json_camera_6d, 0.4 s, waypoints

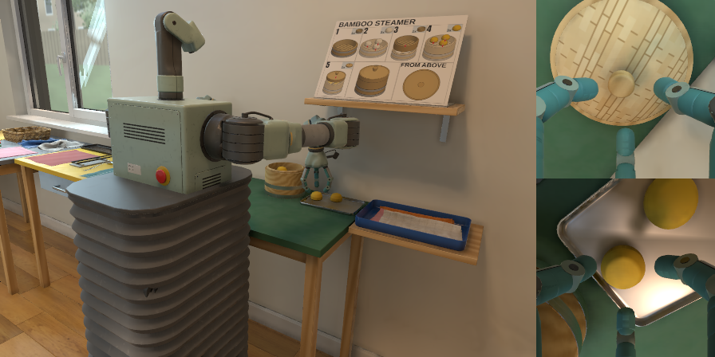R 192 35 1437, 7 94 32, -10 33 -94, 56, tips 0 -36 147, 31 18 147, -31 18 147. L -280 -106 1735, -2 96 28, -45 -26 85, 54, tips 0 35 147, 30 -17 146, -30 -18 147. Base. Camera 484, 3 -96 -28
{"right": {"position": [0.192, 0.035, 1.437], "rotation": [0.993, -0.029, -0.118, -0.102, 0.326, -0.940], "gripper": 0.056, "thumb": [0.000, -0.036, 0.147], "index": [0.031, 0.018, 0.147], "middle": [-0.031, 0.018, 0.147]}, "left": {"position": [-0.280, -0.106, 1.735], "rotation": [-0.893, 0.105, -0.437, -0.449, -0.262, 0.854], "gripper": 0.054, "thumb": [0.000, 0.035, 0.147], "index": [0.030, -0.017, 0.146], "middle": [-0.030, -0.018, 0.147]}, "base": [0.000, 0.000, 0.000]}

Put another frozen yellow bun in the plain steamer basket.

{"right": {"position": [0.191, 0.063, 1.450], "rotation": [0.996, -0.041, -0.076, -0.059, 0.327, -0.943], "gripper": 0.056, "thumb": [0.000, -0.036, 0.147], "index": [0.031, 0.018, 0.147], "middle": [-0.031, 0.018, 0.147]}, "left": {"position": [-0.280, -0.106, 1.735], "rotation": [-0.893, 0.104, -0.437, -0.449, -0.263, 0.854], "gripper": 0.055, "thumb": [0.000, 0.036, 0.147], "index": [0.030, -0.018, 0.146], "middle": [-0.031, -0.018, 0.146]}, "base": [0.000, 0.000, 0.000]}
